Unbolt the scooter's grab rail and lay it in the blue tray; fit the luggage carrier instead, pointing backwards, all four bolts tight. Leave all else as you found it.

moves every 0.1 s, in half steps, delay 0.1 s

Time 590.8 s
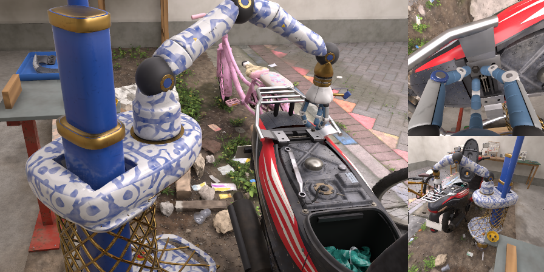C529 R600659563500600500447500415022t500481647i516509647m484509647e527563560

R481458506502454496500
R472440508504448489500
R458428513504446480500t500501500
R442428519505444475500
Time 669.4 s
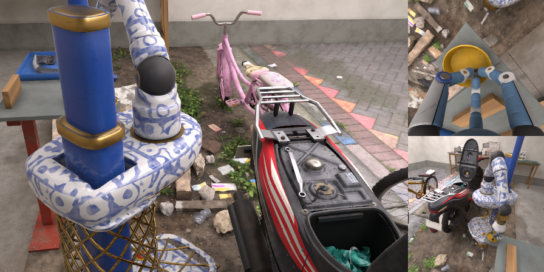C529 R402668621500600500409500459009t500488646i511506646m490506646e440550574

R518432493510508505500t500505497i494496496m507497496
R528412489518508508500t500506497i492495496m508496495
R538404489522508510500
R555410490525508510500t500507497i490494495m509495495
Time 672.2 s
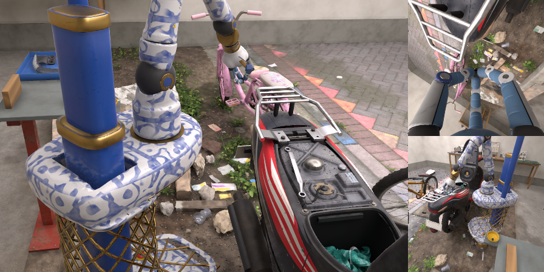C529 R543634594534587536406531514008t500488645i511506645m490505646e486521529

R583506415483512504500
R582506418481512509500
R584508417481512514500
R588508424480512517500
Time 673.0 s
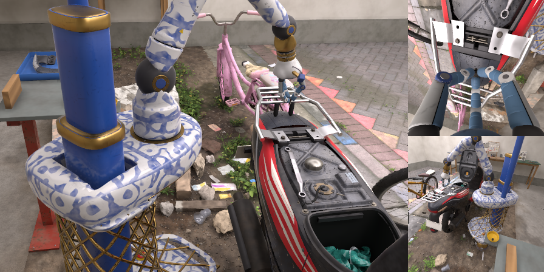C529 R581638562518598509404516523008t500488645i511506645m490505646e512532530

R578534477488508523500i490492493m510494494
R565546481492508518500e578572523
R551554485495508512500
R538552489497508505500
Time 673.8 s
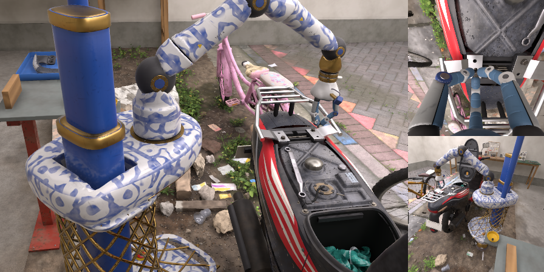C529 R602655554499600500405499532008t500488646i511505645m490505646e535554534

hold
hold
hold
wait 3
R499508498
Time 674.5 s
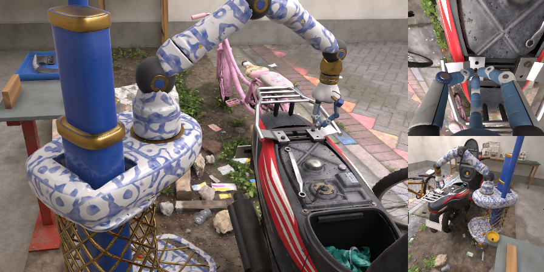C529 R603655554500600500405500532008t500488646i511505645m490505646e535554534

R497516497
R499518496
R498516494
R499510496
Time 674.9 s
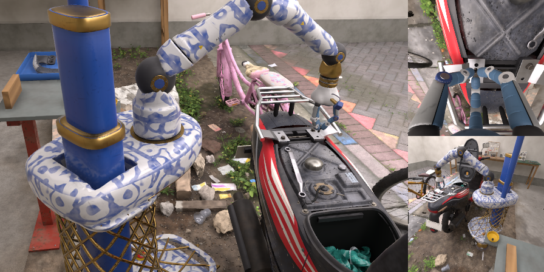C529 R603658553500600500405500532008t500488646i511505645m490505646e535555534

R499504498
hold
hold
hold
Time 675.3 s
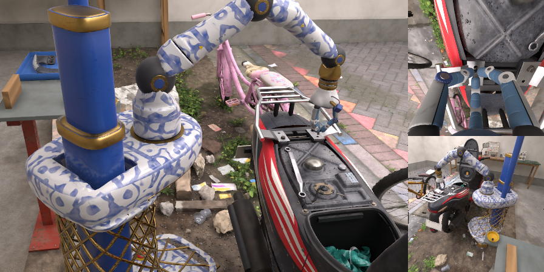C529 R602659553500600500405500532008t500488646i511505645m490505646e536555534

R500502500
R500506500
R500506500
R500506500
R500506500
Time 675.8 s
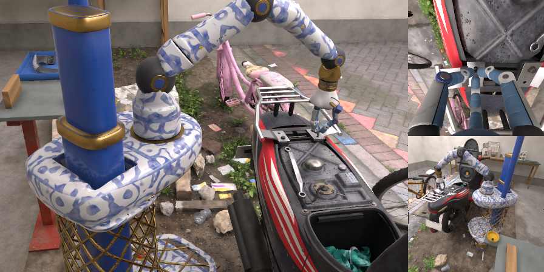C529 R602661553500600500405500532008t500488646i511505645m490505646e536556534

R500506500
R500506500
R500506500
R500506500
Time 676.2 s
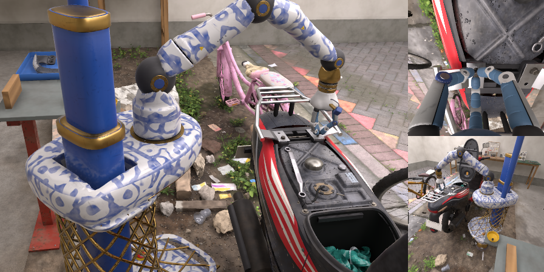C529 R602662553500600500405500532008t500488646i511505645m490505646e537557534

R500506500
R500506500
R500506500
R500500500t500509495i492495495
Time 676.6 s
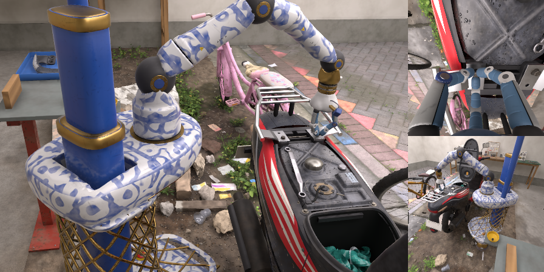C529 R602663553500600500405500532007t500488645i510504644m490505645e537557534

hold
hold
hold
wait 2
R500500500500508500500
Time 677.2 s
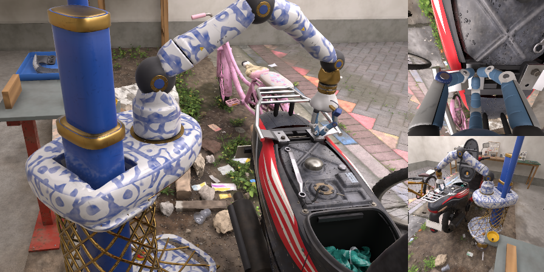C529 R602663553500600500405500532007t500488645i511505644m490505645e537557534

R500500500500550500500
R500500500500594500500
R497500500500616500500i490496495m509492494
R497500500500618500500
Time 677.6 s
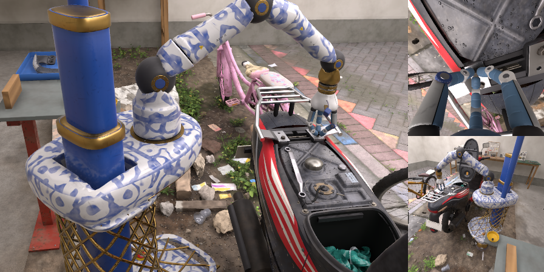C529 R602663553500600501439500580008t500488645i511504644m490505645e535557538

R500500500497618500500
R500500500498620501500
R500502500498618501500e490510538
R497502500498618501500
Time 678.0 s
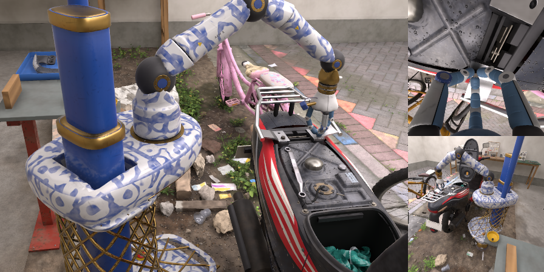C529 R602663553500600500524500597008t500488645i510505644m490504645e534559545

R498502501499618498500
R497502500500618500500
R497502500498622501500
R498502501498620501500
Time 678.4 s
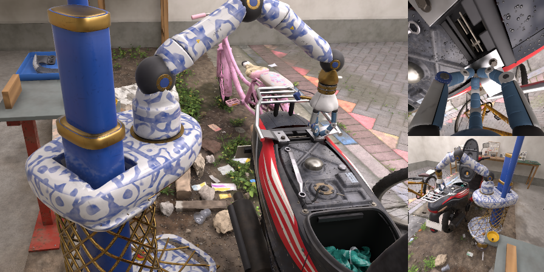C529 R602663553500600500591500541008t500488645i510505644m489505646e532561552

R498502501500618500500e491518532
R498502501500618500500i492494496m511494494
R498502501498618501500
R498502501498620501500
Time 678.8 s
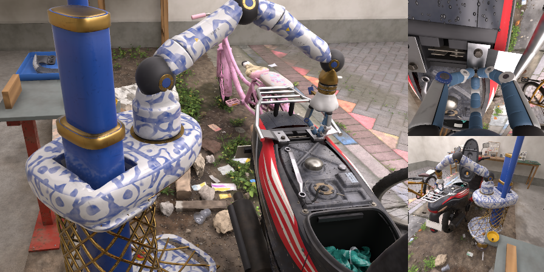C529 R602663553500600500584500446008t500488645i510505645m490505646e530564558

R498502501500620500500
R498502501500620500500e492522528
R498502501500620500500
R498502501498620501500
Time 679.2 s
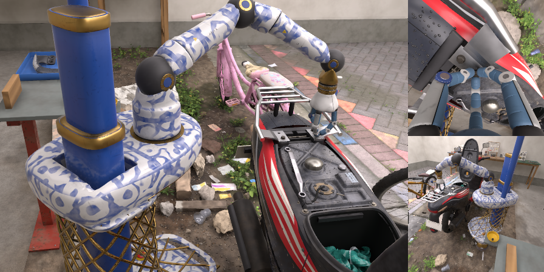C529 R602663553500600500521500402008t500488645i511505645m490505646e528569563

R498500501498620501500
R498496501499620498500
R498494501499618498500e493522522
R500494500500610500500
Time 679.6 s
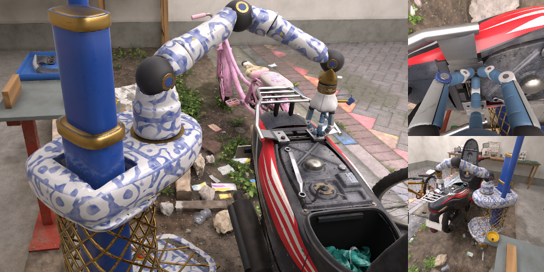C529 R602663553500600500428500430008t500488645i512505645m491505646e527573568

R500494500500570500500i489496495
R500494500500524500500
hold
R500496500500500500500
